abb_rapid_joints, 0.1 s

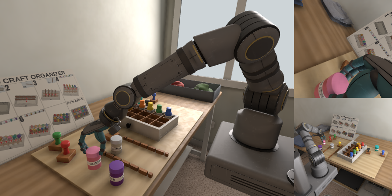R joints -75 45 -44 96 42 18 -6, 481 337 90, 0 0 -100, 94 34 0, 36, tips 13 17 104, 18 66 105, 3 65 105. Torso joints 506. Base. Camera 121 638 421, 48 -82 -32, -86 -52 4
MoveAbsJ [-75.0,44.9,-43.9,95.7,41.6,17.9,-6.3], vmax, fine, tool0;
g_MoveTo 36.5;
Set_thumb [12.9,16.6,104.1];
Set_index [18.0,66.2,105.4];
Set_middle [3.3,65.2,104.8];
Set_torso [506.1];
Set_base [0.0,0.0,0.0];

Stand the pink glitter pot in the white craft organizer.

MoveAbsJ [-71.4,33.8,-44.4,102.1,38.4,19.3,-14.3], vmax, fine, tool0;
g_MoveTo 21.5;
Set_thumb [14.1,33.5,100.1];
Set_index [17.5,52.9,103.3];
Set_middle [4.0,58.2,103.6];
Set_base [0.1,0.1,0.0];
